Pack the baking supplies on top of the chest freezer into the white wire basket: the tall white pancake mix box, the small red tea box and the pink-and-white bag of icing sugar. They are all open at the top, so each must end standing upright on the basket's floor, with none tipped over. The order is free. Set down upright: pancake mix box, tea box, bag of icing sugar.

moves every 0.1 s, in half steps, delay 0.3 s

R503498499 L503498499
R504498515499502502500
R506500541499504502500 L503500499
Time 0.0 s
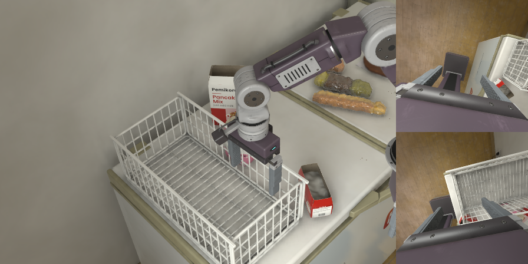C545 R509720430500600500433500575110e569630434 L586719376500600500434500575110e644624370

R508502569495510506500
R507506593492516512500
R507508606491522513500
R507510611490524515500
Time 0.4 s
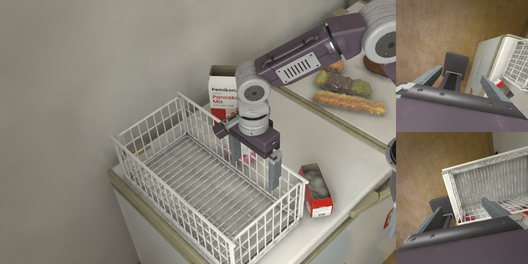C545 R510720435499600499435500576110e570629436 L586719376500600500434500575110e644624370

R506510610492524516500
R505510612494524517500
R505510612495524515500
R505510612494524517500
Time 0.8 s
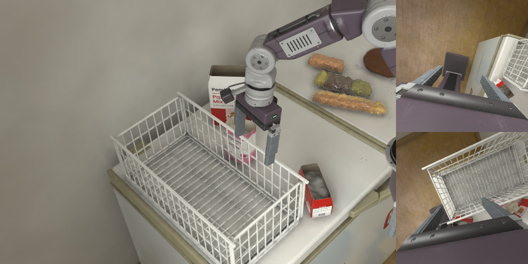C545 R511722458488599492448501585110e574628445 L586719376500600500433500575110e644624370

R502510613494524517500
R502510613496524518500
R504510614498524517500
R504510614497526519500
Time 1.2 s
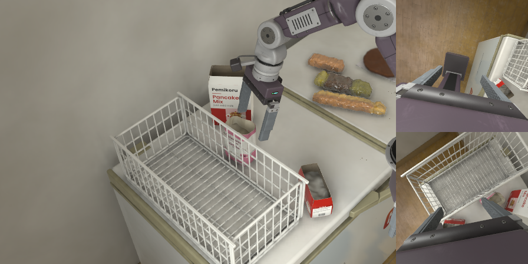C545 R512725481475596489463501593110e575629455 L586719376500600500433500575110e644624370

R502512613497526519500
R502512613497526519500
R502512613500524518500
R501512614502524519500
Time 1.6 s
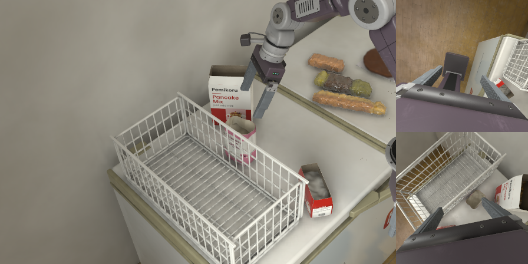C545 R512727505461592491480501598110e576634467 L586719376500600500433500575110e644624370

R499514614502524519500
R499514614501526521500
R499516609502524519500
R498518604505522518500
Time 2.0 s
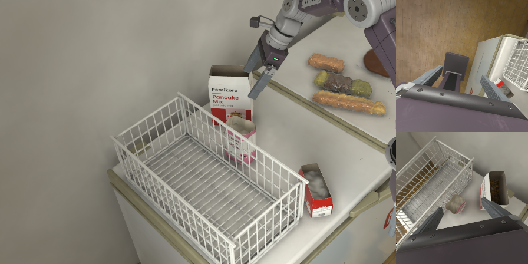C545 R513730529449586498497501600110e577641480 L586719377500600500433500575110e644624370

R495518582504518515500
R494518557504514511500
R493512532504510506500
R495504511
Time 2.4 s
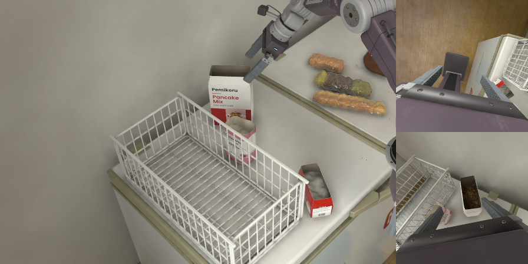C545 R513734552439579507513500599110e579653492 L587719377500600500433500575110e644624370

hold
hold
hold
hold
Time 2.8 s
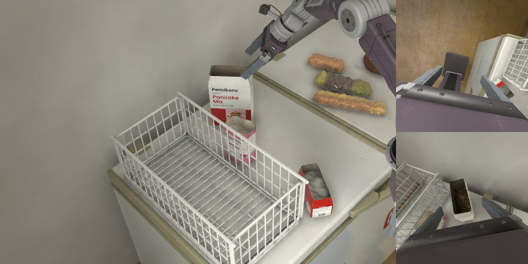C545 R512737558437577512518500598110e579659496 L587719377500600500433500575110e644624370

hold
R500498496
hold
R500496496
R500496496
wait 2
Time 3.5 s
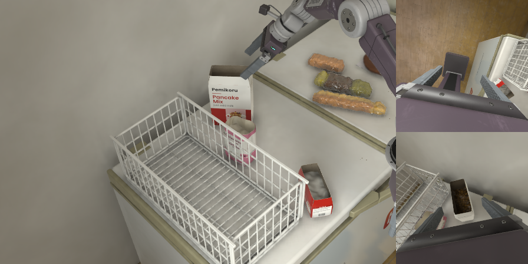C545 R512736558437576512518500598110e579659496 L587719377500600500433500575110e644624370

R487522498
R475550501
R462574504
R457584505500500500500
R460580505
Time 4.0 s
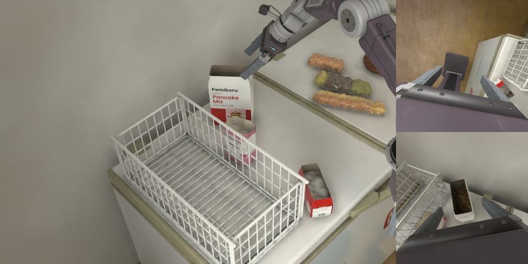C545 R511738558437577512518500598110e578660496 L587719376500600500433500575110e644624370

R468568502
R476548499
R485532499
R492516498
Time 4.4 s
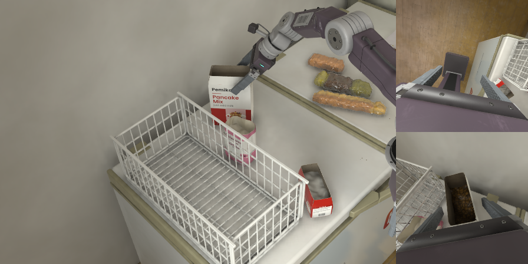C545 R503754559437577511518500598110e573676499 L586719377500600500434500575110e644624370

hold
hold
R501496498500500500496
hold
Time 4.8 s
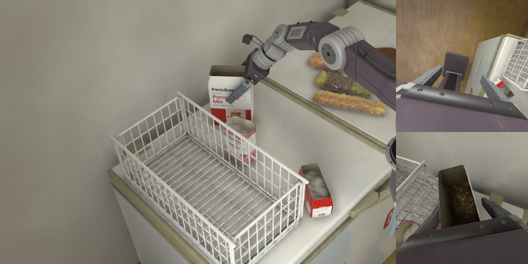C545 R499763559437577511518500598110e570685500 L587719376500600500433500575110e644624370

hold
hold
R502498496500500500496
hold
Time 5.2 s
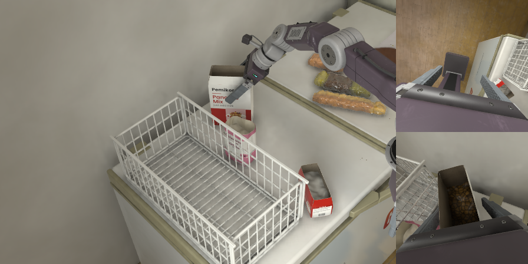C545 R499762560437577511518500598110e570685500 L586719377500600500433500575110e644624370

R502498496500500500496
hold
R500498496500500500496
hold
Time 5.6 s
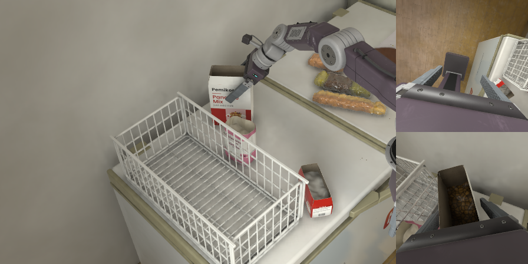C545 R499762560437577511518500598102e570686500 L586719377500600500433500575110e644624370

R500498496502500501496
R502498496
R502498496500500500496
hold
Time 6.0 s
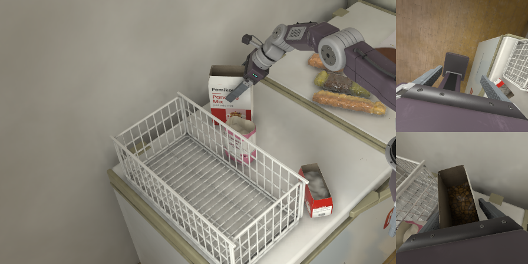C545 R499762560437577511518500598094e570686500 L586719377500600500433500575110e644624370

R502498496500500500496
hold
R501496498500500500496
hold
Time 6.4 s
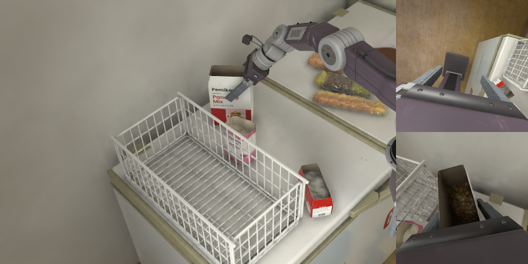C545 R499763560437577511518500598086e570685500 L586719377500600500433500575110e644624370

R502498496500500500496
hold
R502498496500500500496
hold
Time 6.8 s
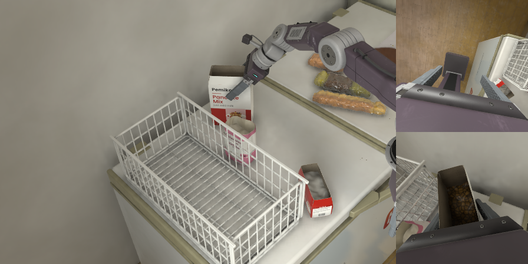C545 R499762560437577511518500598078e570686500 L586719377500600500433500575110e644624370

R501498498502500501496
hold
R501496498
R504484497
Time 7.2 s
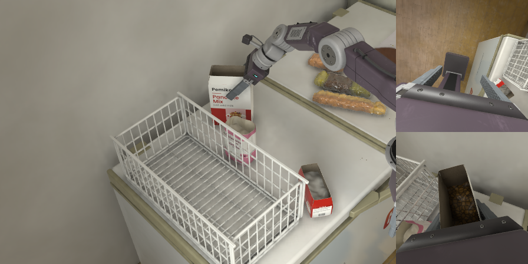C545 R499763560437577511518500598072e570686500 L586719376500600500433500575110e644624370

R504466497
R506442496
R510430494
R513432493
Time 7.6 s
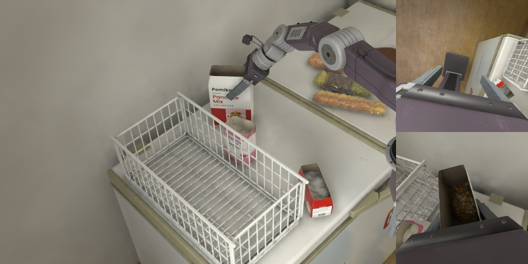C545 R499762559437577511518500598071e570684500 L586719377500600500434500575110e644624370

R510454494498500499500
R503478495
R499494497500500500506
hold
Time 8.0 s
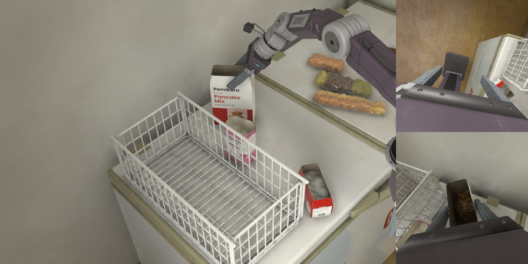C545 R500750559436576512518499598073e572674499 L587719376500600500433500575110e644624370

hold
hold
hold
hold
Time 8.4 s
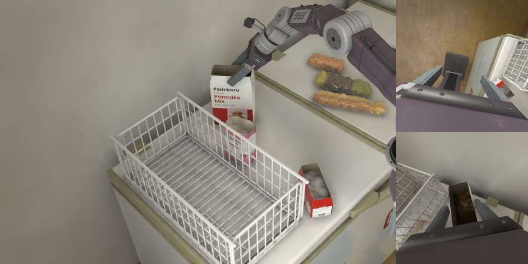C545 R500748559437576512518500598074e572673498 L586719377500600500433500575110e644624370

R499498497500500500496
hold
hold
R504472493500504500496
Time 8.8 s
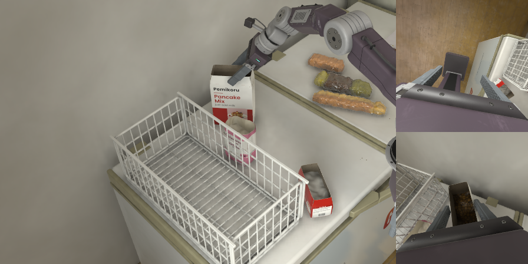C545 R501747559437576512518500598070e572673498 L587719376500600500433500575110e644624370

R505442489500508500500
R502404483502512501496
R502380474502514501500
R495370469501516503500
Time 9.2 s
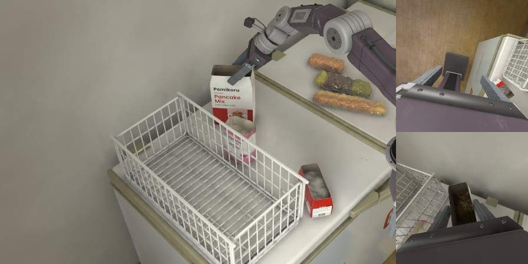C545 R501747559437577512519500598066e572671498 L586719377500600500433500575110e644624370

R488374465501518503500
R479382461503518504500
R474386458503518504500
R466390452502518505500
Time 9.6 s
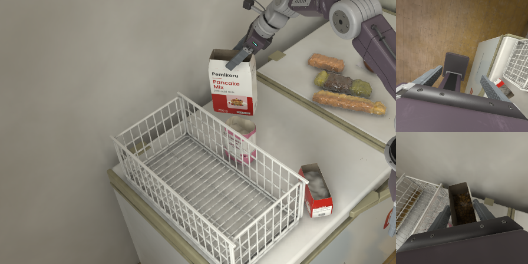C545 R501726555440578518529500596066e574654490 L586719377500600500433500575110e644624370

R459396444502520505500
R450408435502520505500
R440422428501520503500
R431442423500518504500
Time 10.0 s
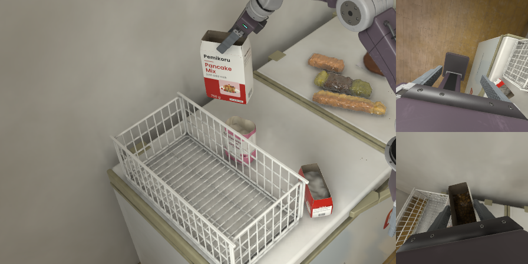C545 R496705547443578527542500591066e573642478 L586719377500600500433500575110e644624370

R426458421502518505500
R426480416500518504500
R427498414498518504500
R430520416500518504500
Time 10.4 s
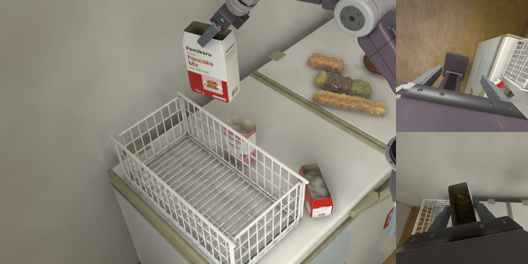C545 R484690533448578536556499583066e569638467 L586719376500600500433500575110e644624370

R439538421500516504500
R452562429499512502500
R467580441497510501500
R479596456498508499500
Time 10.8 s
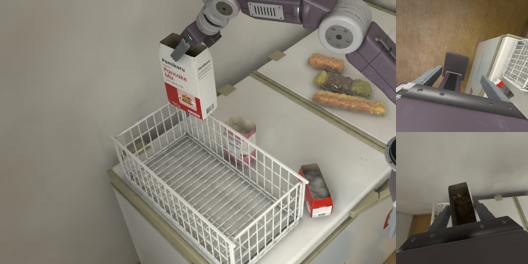C545 R468691516453577544567499574066e558642459 L586719376500600500433500575110e644624370

R489600468498506499500
R497600479498504499500
R502594483
R507586490498502499500
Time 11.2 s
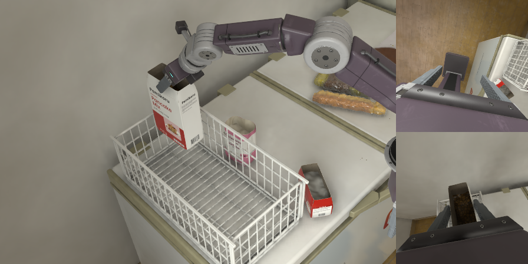C545 R458708504456576547573500568066e550648453 L586719376500600500433500575110e644624370

R508576493
R507566495
R509556496
R508544497500502500500
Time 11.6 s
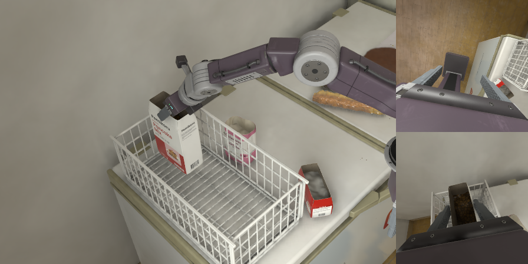C545 R456729501457576548574500567066e545655453 L586719376500600500433500575110e644624370

R508536497
R506524496
R507516499
R506516501
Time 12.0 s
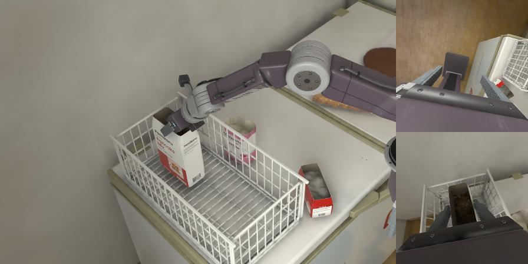C545 R457743500457577548575500566066e542661453 L586719376500600500433500575110e644624370

hold
hold
R505520503497500496540
R505520503497500496540
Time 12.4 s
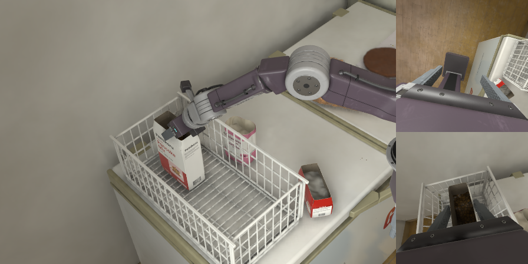C545 R457745500457576549575500566066e540664453 L587719376500600500433500575110e644624370

R505518503496500498540
R502500501499500502511
R505494498500500500500
R506494496
